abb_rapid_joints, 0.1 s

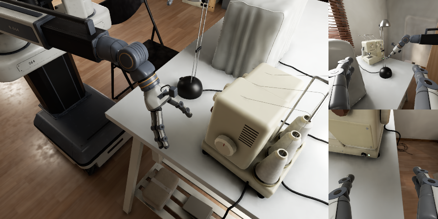R joints -10 91 175 -11 -51 99, 795 -71 70, 65 -3 -76, 6 -99 9, 126, tips 0 -74 145, 12 74 147, -12 74 147. L joints 50 91 77 86 -99 -6, 532 364 238, 65 -76 -7, -76 -64 -10, 126, tips 0 75 145, 12 -74 147, -12 -74 147. Torso joints 498. Camera 1006 -401 605, -40 52 -76, 79 61 0
T_ROB_R: MoveAbsJ [-10.3,90.6,175.4,-10.6,-51.4,98.8], vmax, fine, tool0;
T_ROB_R: g_MoveTo 126.1;
T_ROB_R: Set_thumb [0.0,-74.5,145.4];
T_ROB_R: Set_index [11.5,73.6,146.7];
T_ROB_R: Set_middle [-11.5,73.6,146.7];
T_ROB_L: MoveAbsJ [49.5,90.6,76.5,86.0,-98.8,-6.0], vmax, fine, tool0;
T_ROB_L: g_MoveTo 126.1;
T_ROB_L: Set_thumb [0.0,75.2,145.4];
T_ROB_L: Set_index [11.5,-74.1,146.5];
T_ROB_L: Set_middle [-11.5,-74.1,146.5];
Set_torso [498.5];

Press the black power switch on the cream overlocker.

T_ROB_R: MoveAbsJ [-11.0,92.8,153.1,-10.9,-53.9,99.3], vmax, fine, tool0;
T_ROB_R: Set_thumb [0.0,-74.9,145.6];
